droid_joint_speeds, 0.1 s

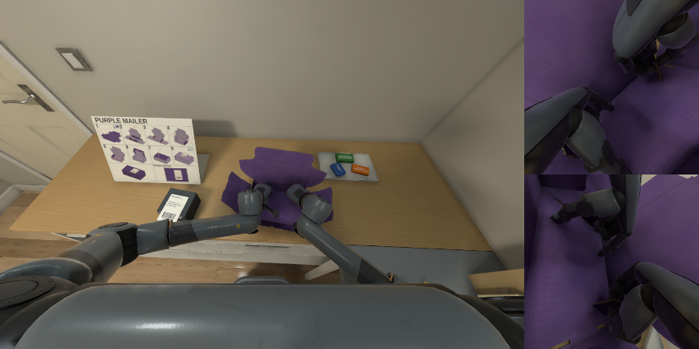R joints -6 33 -43 109 -12 -47 16, 466 -148 31, 26 -27 -93, 80 59 5, 0, tips 16 37 107, 24 51 109, 6 46 62, -14 43 56. L joints 28 32 -77 98 -2 -57 72, 463 -11 16, 1 -1 -100, -95 32 -1, 63, tips 14 8 122, 28 -99 125, 6 -44 74, -13 -41 65. Torso joints 767. Base. Head 0 55. Camera 115 1 712, 58 0 -82, 0 -100 0

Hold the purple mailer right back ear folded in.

[0.01, -0.48, 0.09, -0.27, -0.51, -0.33, 0.41, 0.99, -0.009, 0.005, -0.009, 0.000, 0.016, 0.018, 0.000, 0.000, 0.000, 0.000, 0.000, 0.000, 0.00, 0.00, 0.00, 0.00, 0.00, 0.00, 0.00, 0.49, 0.000, 0.000, 0.000, 0.000, 0.000, 0.000, 0.000, 0.000, 0.000, 0.000, 0.000, 0.000, -0.001, 0.000, 0.000, 0.00, 0.00, 0.00]
